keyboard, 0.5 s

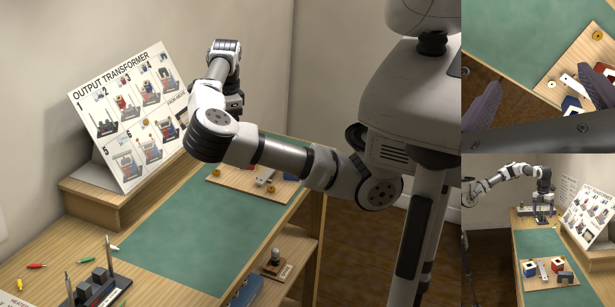R -11 765 1356, 0 100 0, -37 0 93, 92. Base. Camera 1016, 0 52 85, 100 0 0

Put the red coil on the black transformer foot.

> d29 f44 w91 q57 x11
